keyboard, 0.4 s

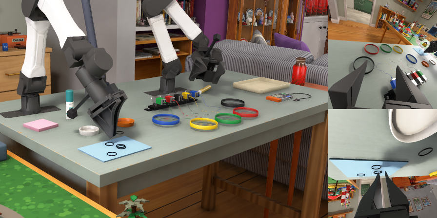R -133 441 1273, 59 77 -24, 36 1 93, 15. L 211 345 1798, 23 31 -92, -94 -15 -29, 75. Camera 474, 1 27 96, 100 -4 0

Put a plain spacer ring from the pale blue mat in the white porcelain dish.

R> a1 f2 l1
